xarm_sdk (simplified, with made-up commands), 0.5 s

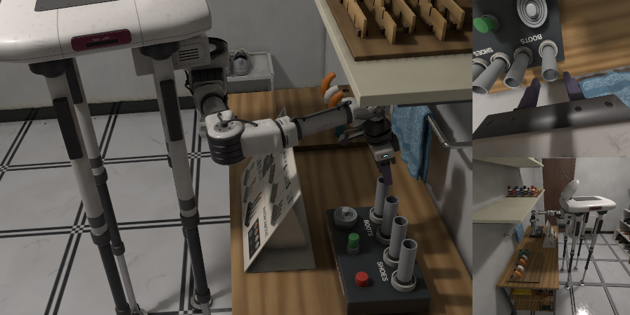R 632 -374 206, 23 -4 -97, 20 98 1, 47. Base. Camera 47 -1393 1091, 15 80 -58, 97 -23 -7
arm.set_servo_cartesian([632.3, -373.8, 205.7, 179.5, 13.4, 168.1])
arm.set_gripper_position(361)
base.move(0.0, 0.0, 0.0)

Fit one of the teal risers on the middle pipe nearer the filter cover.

arm.set_servo_cartesian([646.7, -283.4, 214.6, 179.5, 11.1, 168.1])
